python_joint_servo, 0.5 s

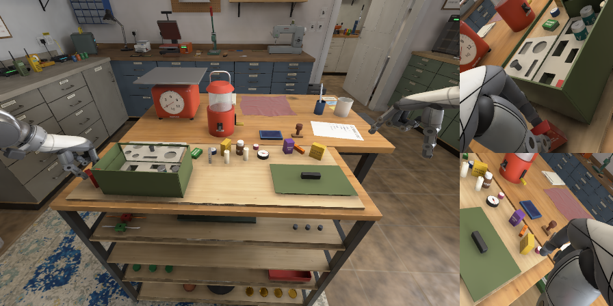R joints 56 98 -35 120 101 -64 14, 563 -392 1044, 0 0 -100, 88 48 0, 74, tips 9 -10 133, 17 112 134, 7 47 80, -11 43 72. L joints 26 95 -23 116 100 -52 -6, 558 450 908, 0 0 -100, -81 58 0, 2, tips 16 -37 134, 17 -62 136, 7 -47 76, -11 -44 67. Torso joints 581. Base. Head 3 36. Camera 141 4 1301, 81 4 -59, 5 -100 0
right.servo_j([0.971, 1.703, -0.604, 2.089, 1.766, -1.119, 0.243])
right.gripper.move(0.074)
right.move_thumb(0.009, -0.010, 0.133)
right.move_index(0.017, 0.112, 0.134)
right.move_middle(0.007, 0.047, 0.080)
right.move_ring(-0.011, 0.043, 0.072)
left.servo_j([0.451, 1.666, -0.402, 2.025, 1.748, -0.903, -0.100])
left.gripper.move(0.002)
left.move_thumb(0.016, -0.037, 0.134)
left.move_index(0.017, -0.062, 0.136)
left.move_middle(0.007, -0.047, 0.076)
left.move_ring(-0.011, -0.044, 0.067)
torso.move(0.581)
base.move(0.000, 0.000, 0.000)
head.move(0.046, 0.629)

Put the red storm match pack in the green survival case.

right.gripper.move(0.073)
left.servo_j([0.599, 1.702, -0.330, 1.985, 1.856, -1.082, -0.061])
left.gripper.move(0.000)
left.move_thumb(0.017, -0.051, 0.130)
left.move_index(0.019, -0.049, 0.131)
left.move_middle(0.007, -0.047, 0.070)
left.move_ring(-0.011, -0.045, 0.062)
